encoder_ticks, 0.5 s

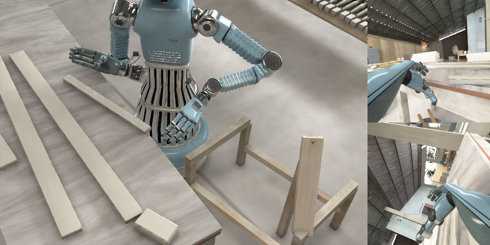R joints 1 12 -30 138 64 98 -16, 335 -305 911, 80 -38 46, -46 -89 6, 108, tips 16 23 126, 25 155 127, 7 155 127, -11 156 122, -28 156 103. L joints 26 68 -33 132 -3 -30 100, 546 86 767, 19 -63 -76, -93 12 -34, 103, tips 16 -52 128, 26 -171 120, 7 -172 126, -13 -175 116, -32 -164 95. Torso joints 197. Camera 1788 259 2022, -71 -7 -70, -12 99 3
2057,2186,1703,3622,2774,3162,1869,108,16,23,126,25,155,127,7,155,127,-11,156,122,-28,156,103,2349,2819,1669,3551,2009,1711,3191,103,16,-52,128,26,-171,120,7,-172,126,-13,-175,116,-32,-164,95,197

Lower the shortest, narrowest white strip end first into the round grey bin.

2058,2187,1705,3620,2772,3166,1874,108,16,23,126,25,155,127,7,155,127,-11,156,122,-28,156,103,2805,2862,1418,3551,2427,1556,2950,102,16,-52,127,25,-170,120,7,-172,126,-13,-175,116,-32,-163,96,197
